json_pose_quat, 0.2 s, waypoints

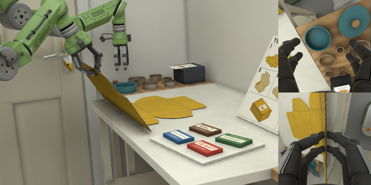R 364 -49 184, 46 1 -89, -89 -2 -46, 0, tips 18 -6 144, 18 8 145, -18 8 146, -18 -6 144. L 586 373 118, 0 0 -100, 37 93 0, 105, tips 18 60 147, 18 -61 147, -18 -61 146, -18 61 147. Base. Camera 10 -1593 467, 30 92 -23, 94 -33 -7
{"right": {"position": [0.364, -0.049, 0.184], "rotation": [0.168, -0.696, 0.678, -0.166], "gripper": 0.000, "thumb": [0.018, -0.006, 0.144], "index": [0.018, 0.008, 0.145], "middle": [-0.018, 0.008, 0.146], "ring": [-0.018, -0.006, 0.144]}, "left": {"position": [0.586, 0.373, 0.118], "rotation": [0.002, 0.186, 0.983, -0.002], "gripper": 0.105, "thumb": [0.018, 0.060, 0.147], "index": [0.018, -0.061, 0.147], "middle": [-0.018, -0.061, 0.146], "ring": [-0.018, 0.061, 0.147]}, "base": [0.000, 0.000, 0.000]}

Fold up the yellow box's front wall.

{"right": {"position": [0.317, -0.051, 0.146], "rotation": [0.204, -0.686, 0.670, -0.199], "thumb": [0.018, 0.005, 0.138], "index": [0.018, -0.003, 0.141], "middle": [-0.018, -0.004, 0.141], "ring": [-0.018, 0.012, 0.133]}, "left": {"position": [0.576, 0.358, 0.119], "rotation": [-0.003, 0.121, 0.993, 0.003], "middle": [-0.018, -0.061, 0.147]}}
